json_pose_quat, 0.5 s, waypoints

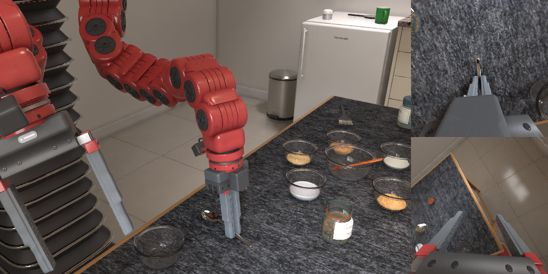R 683 -358 1006, 43 6 -90, -53 -79 -30, 80. L 649 -13 793, 15 -3 -99, -16 -99 0, 6. Camera 1006 -560 1296, -55 72 -42, 79 61 -1
{"right": {"position": [0.683, -0.358, 1.006], "rotation": [0.098, -0.925, 0.308, -0.198], "gripper": 0.080}, "left": {"position": [0.649, -0.013, 0.793], "rotation": [0.008, 0.994, -0.082, 0.077], "gripper": 0.006}}

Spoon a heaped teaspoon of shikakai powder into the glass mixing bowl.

{"left": {"position": [0.655, -0.012, 0.835], "rotation": [0.010, 0.993, -0.080, 0.090], "gripper": 0.004}}
